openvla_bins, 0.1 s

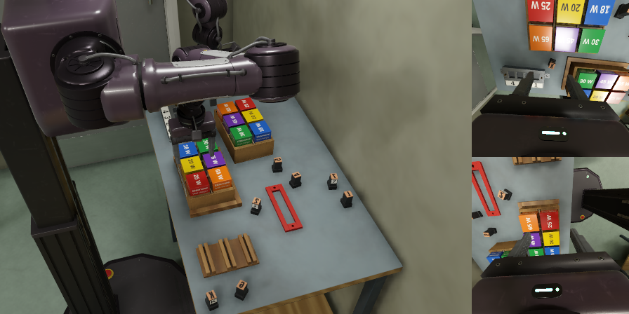R -109 -6 1210, 0 71 71, -95 21 -22, 80. L -81 -193 1417, -1 71 71, 31 68 -67, 67. Base. Camera 1867, 1 -71 -71

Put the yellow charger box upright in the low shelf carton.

128 128 128 128 128 128 185 128 128 128 128 128 128 155 128 128 128
